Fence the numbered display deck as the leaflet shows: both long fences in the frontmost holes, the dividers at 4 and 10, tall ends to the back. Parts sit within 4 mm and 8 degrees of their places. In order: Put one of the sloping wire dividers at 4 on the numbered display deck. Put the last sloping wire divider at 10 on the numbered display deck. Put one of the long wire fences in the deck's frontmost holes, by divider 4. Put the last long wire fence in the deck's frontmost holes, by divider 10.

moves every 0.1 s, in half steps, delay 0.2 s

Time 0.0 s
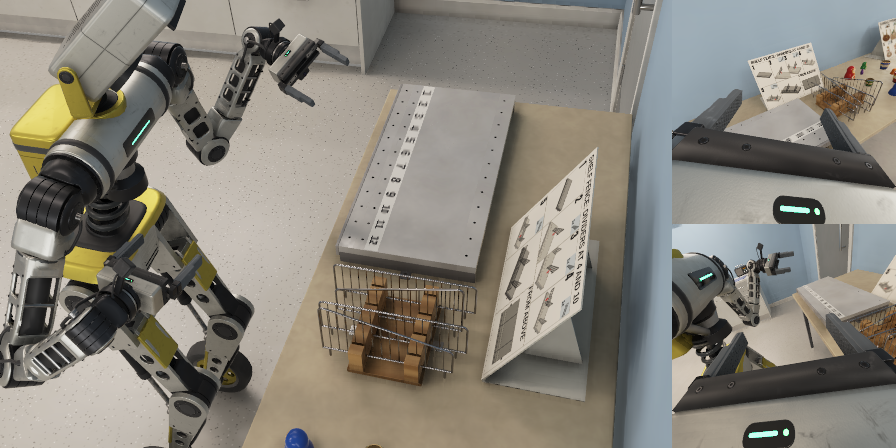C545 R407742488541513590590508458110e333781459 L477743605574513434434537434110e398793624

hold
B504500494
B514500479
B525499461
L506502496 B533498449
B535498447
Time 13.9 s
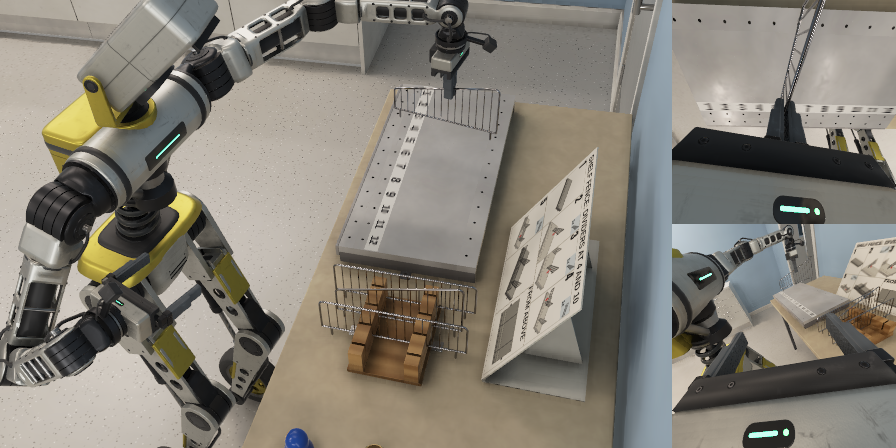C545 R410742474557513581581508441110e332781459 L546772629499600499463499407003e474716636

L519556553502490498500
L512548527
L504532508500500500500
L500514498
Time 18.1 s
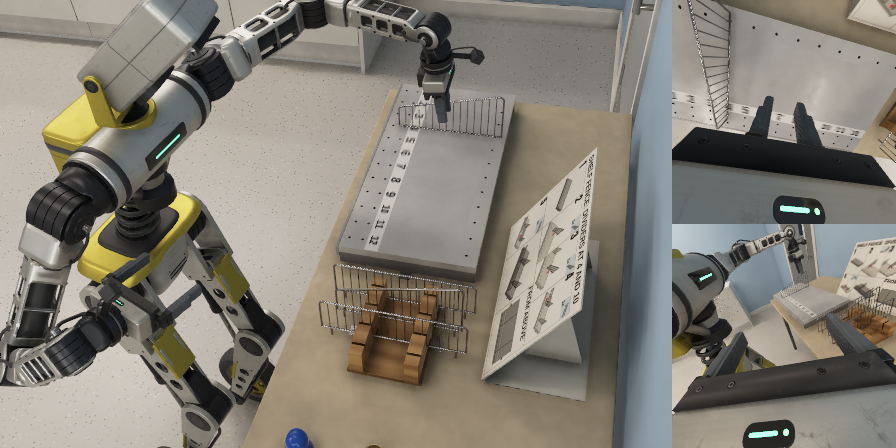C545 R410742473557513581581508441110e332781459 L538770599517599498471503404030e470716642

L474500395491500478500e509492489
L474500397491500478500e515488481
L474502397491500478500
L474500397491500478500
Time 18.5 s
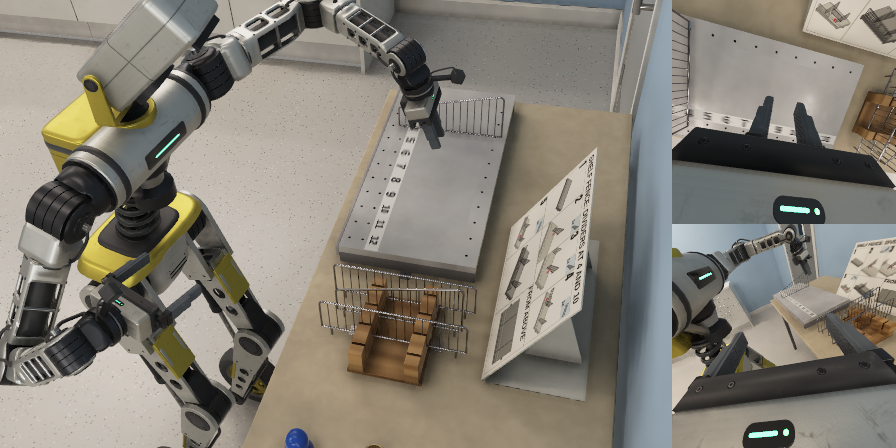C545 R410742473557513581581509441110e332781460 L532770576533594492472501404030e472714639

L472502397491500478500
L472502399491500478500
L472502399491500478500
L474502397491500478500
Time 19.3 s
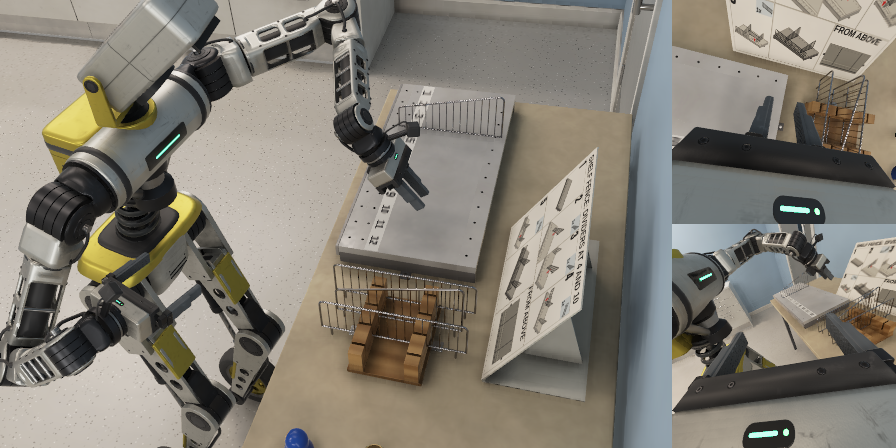C545 R410742473557513581581508441110e332781459 L520771532561576480471498404030e486712613

L472510399493500480500
L473520403495500484500e508518391
L473530407495500488500e500522396
L476544425
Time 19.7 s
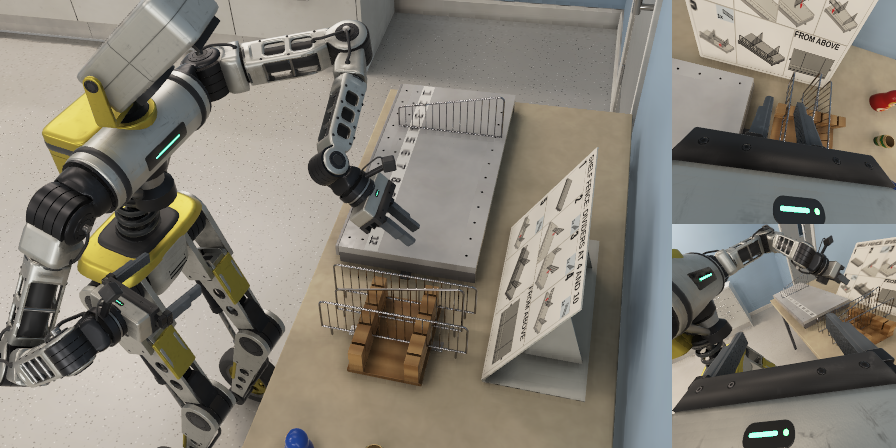C545 R410742474557513581581509441110e332782459 L514774510572566477471497404030e490716589

L481552445498502496500
L490546472
L497530490
L500516500
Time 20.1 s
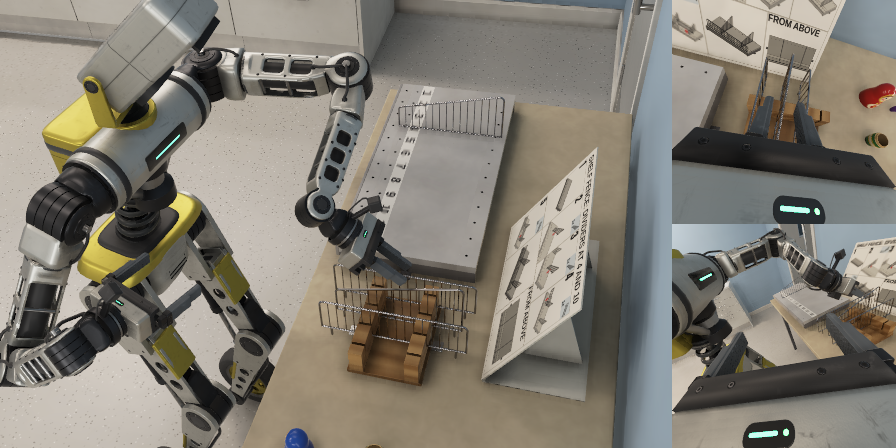C545 R410742473557513581581509441110e332781459 L510784497574563475471497404030e489723575

hold
hold
hold
hold
L504512498
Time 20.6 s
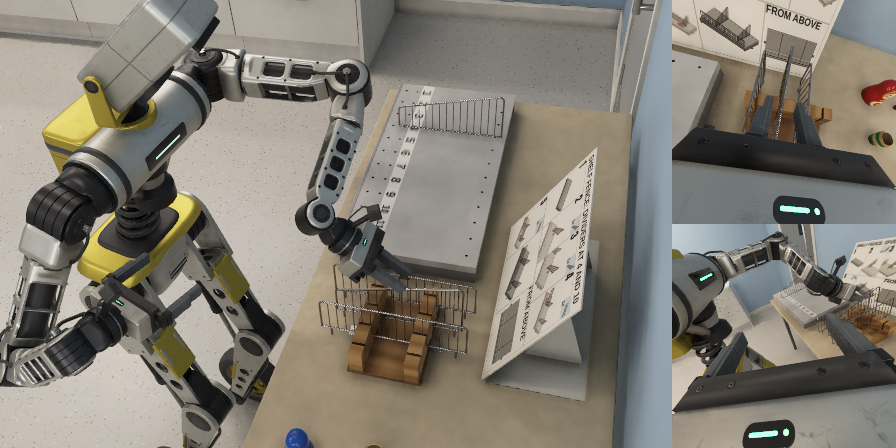C545 R410742473557513581581509441110e332781459 L510786497574563475471497404030e489724575

L506524498
L506534498500500502500
L508534498
L506526498
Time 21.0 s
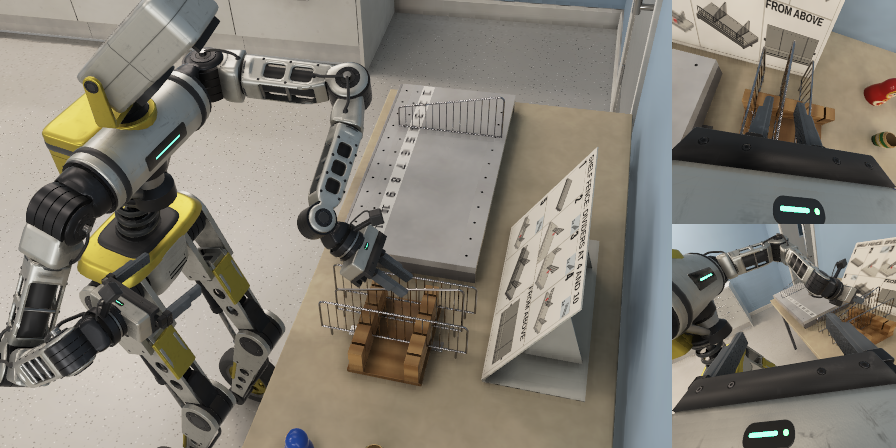C545 R410742473557513581581509441110e332781459 L511790497573563475471497404030e488727574

L504518498e498504492
hold
L500502500
hold
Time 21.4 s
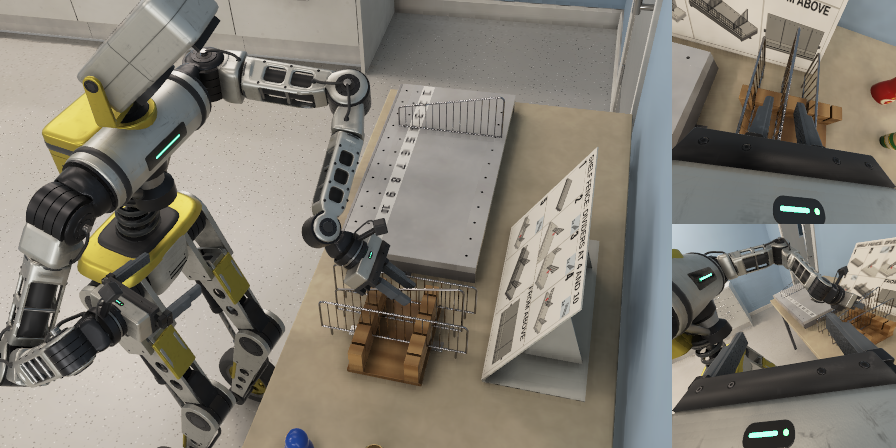C545 R410742473557513581581508441110e332781460 L512794496573563475471497404030e488729573

L500500500500500500470
hold
hold
L500500500
hold
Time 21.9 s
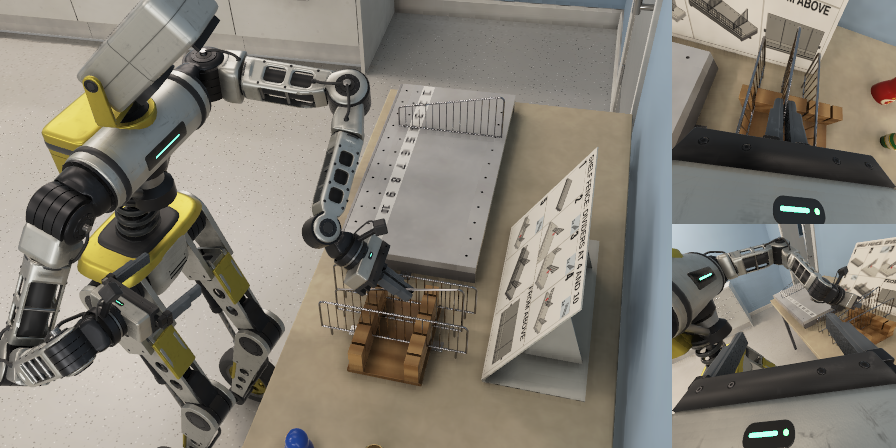C545 R410742473557513581581509441110e332781460 L512794496573563475471497404003e488729573

hold
L500484500
L500462500
L500436500
L500420500
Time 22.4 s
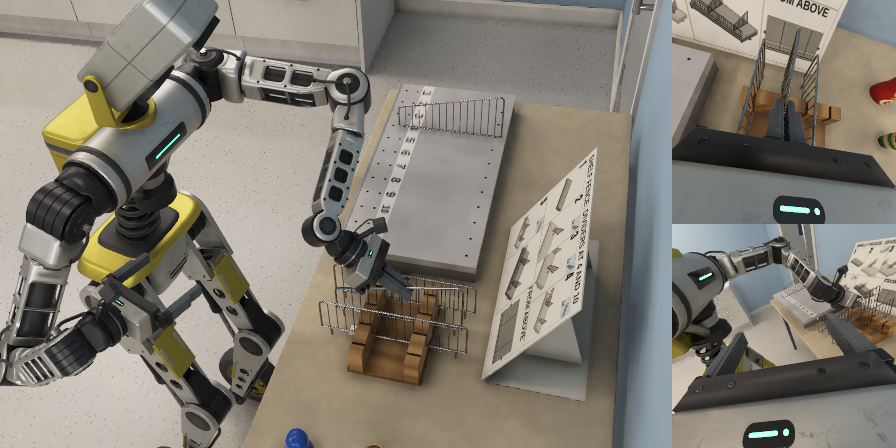C545 R410742473557513581581509441110e332781460 L512791496573563475471497405003e488727574

L502410500e503448514
L500412500e501448512
L500430500e498460508
L500454500
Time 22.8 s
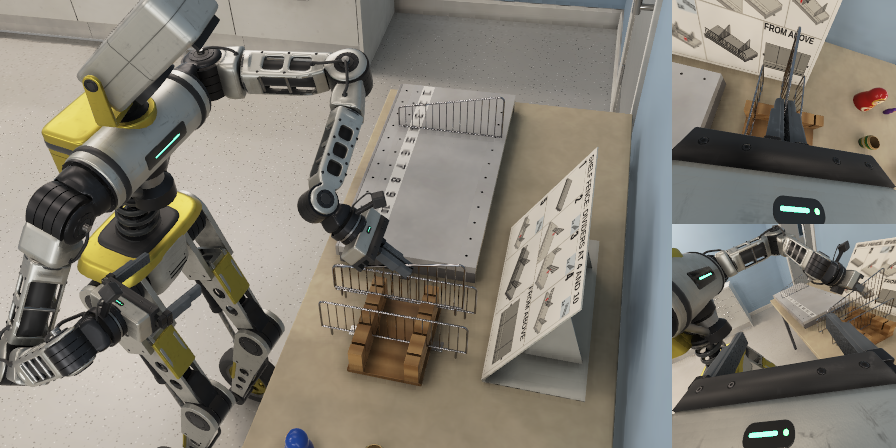C545 R410742473557513581581508441110e332781460 L512772496573563475470496405003e489717577

L500476500
hold
hold
hold
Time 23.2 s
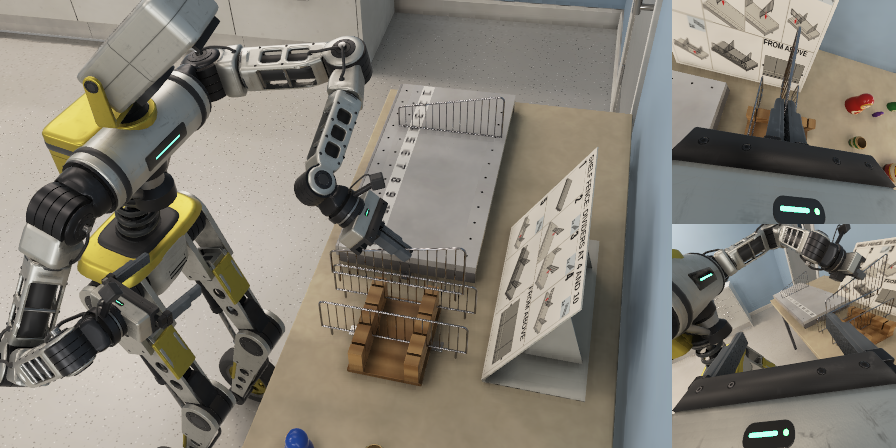C545 R410742473557513581581508441110e332781459 L512766496573563475471497404003e489713578

L505500520
L513498545
L520496573
L525496593502500500500e501490594
L528498605e494492607
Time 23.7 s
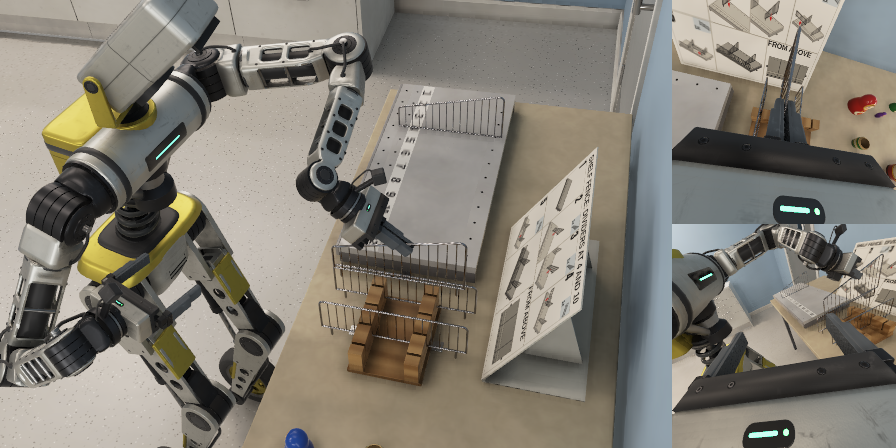C545 R410742473557513581581509441110e332781459 L514766503573563475471497404003e490713587

L528500607502498500500e486500609
L528504607e476502610
L528508607504500500500
L528512605
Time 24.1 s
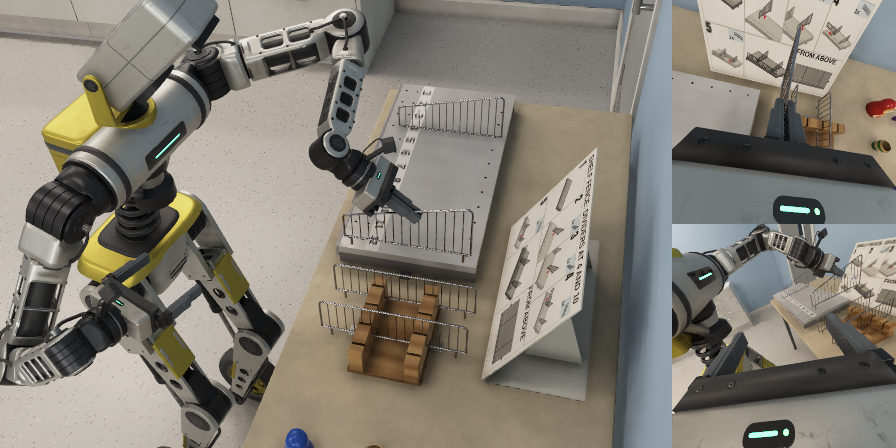C545 R410742473557513581581509441110e332781459 L520765526573563476471498404003e487712611

L528518605
L528526603e445522595
L526534599e443520583
L523546581e453520561
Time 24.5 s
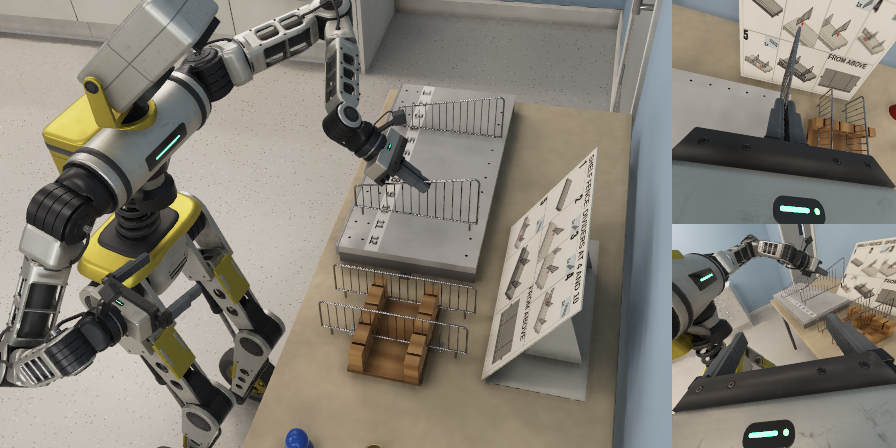C545 R410742473557513581581508441110e333781459 L526769549573564477471499404003e476717633

L515558561e470518534
L508550532e489514515
L503532510
L500516500
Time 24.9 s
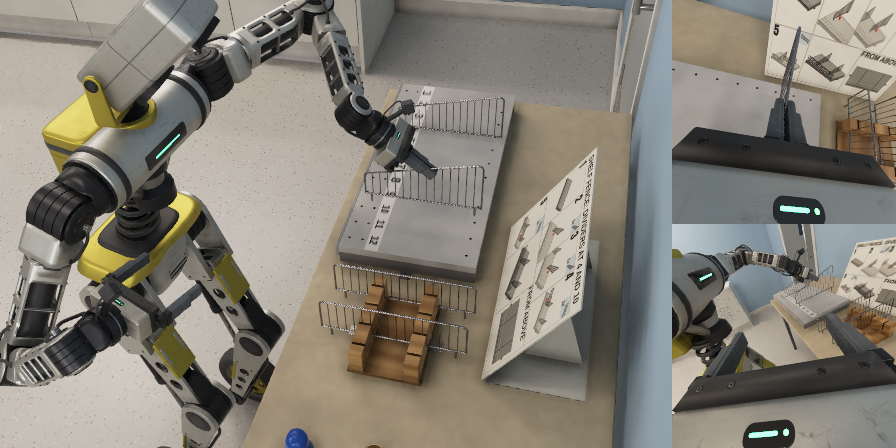C545 R410742473557513581581509441110e332781459 L530779565574564477471499404003e469721642

hold
hold
hold
hold
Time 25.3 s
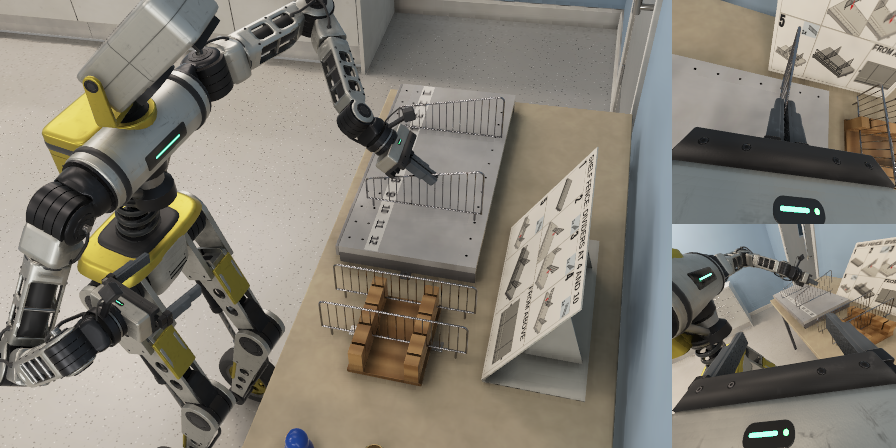C545 R410742473557513581581509441110e332781459 L530783565574564477471499404003e470721642

L500502500500500498500
L502506500
L500510500
L500512500502500500500
L500516500
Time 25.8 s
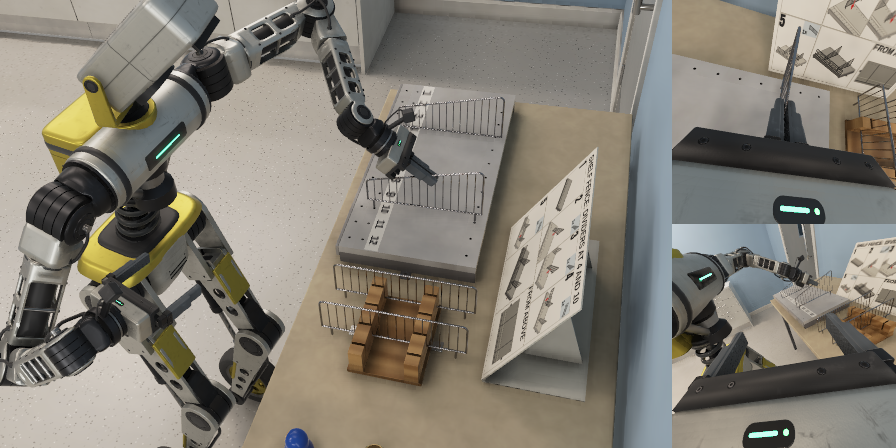C545 R410742473557513581581509441110e332781459 L530784565574563477471500404003e470722641

L500520500502500500500
L500520500504502498500
L500518500504500498500
L500514500504500498500
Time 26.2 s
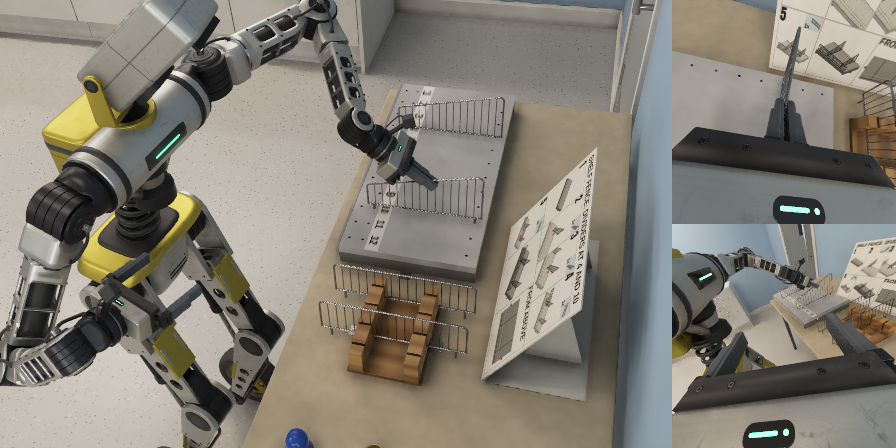C545 R410742473557513581581509441110e332781459 L530788565574563478470501404003e471723640

L500508500
hold
hold
L500504500500500500527
hold
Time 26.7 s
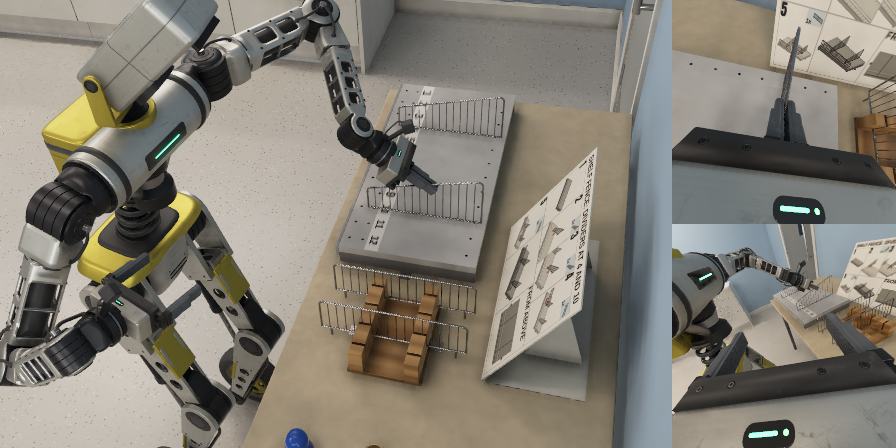C545 R410742473557513581581508441110e332781459 L531789565575563479471503404003e472723639

hold
hold
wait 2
L500478500
L498454498
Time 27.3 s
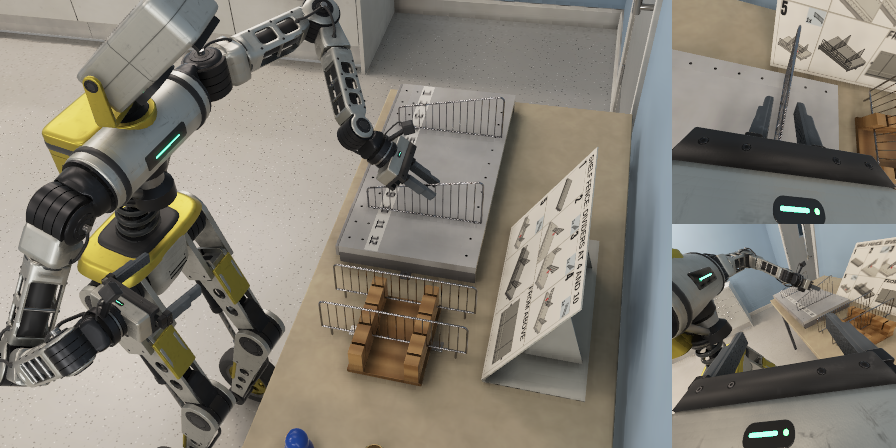C545 R410742473557513581581509441110e332781459 L531790565575563479471503404030e472723639

L493432480
L486424459e511474485
L476440429498500502500e536468456
L469462410498500502500
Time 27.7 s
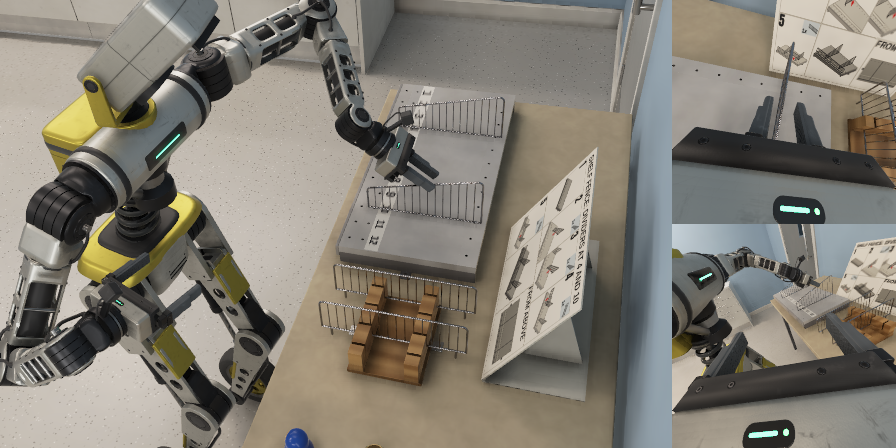C545 R410742474557513581581508441110e332781459 L529779562575563479471503404030e472720639

L464484400496500502500
L462498398496500502500
L464510396496500502500e546498395
L464520398496500502500e538502390
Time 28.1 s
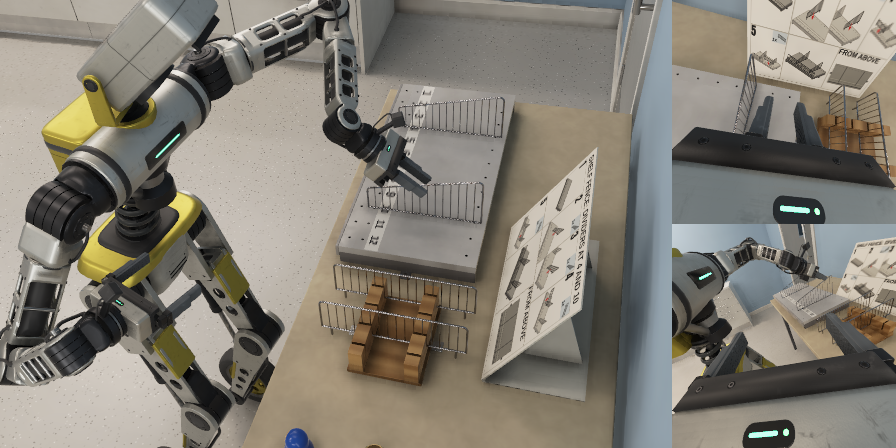C545 R410742473557513581581509441110e332781460 L522772542574564478471500404030e483717621

L466532402496500502500e528514390
L467542406496500502500e520526399
Re500500500 L472554421e509536409
L479560443498500500500e502536428
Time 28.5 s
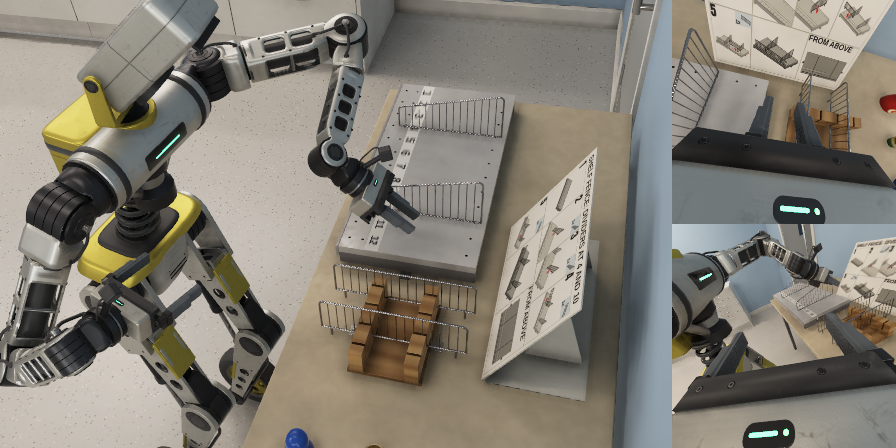C545 R410742473557513581581508441110e332781460 L515777520573564476471498404030e490719597

L488550469
L495530488
L498516500
hold
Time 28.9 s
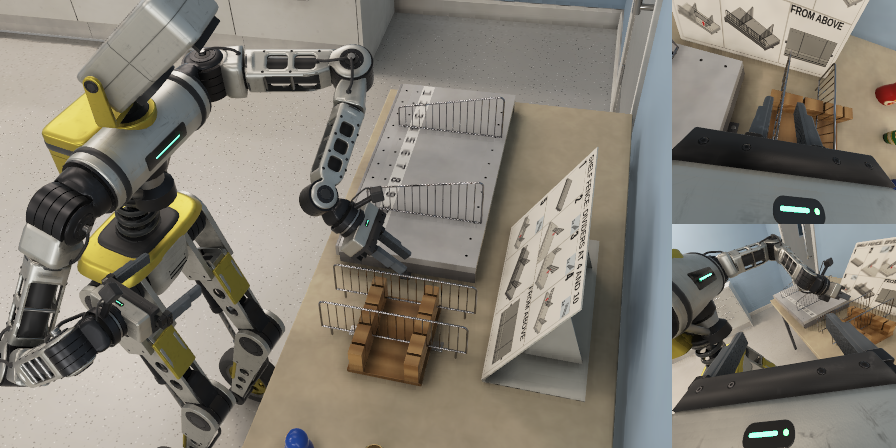C545 R410742473557513581581508441110e332781459 L511788510573564476471497404030e490726587

hold
L502500500
hold
L500500500
hold
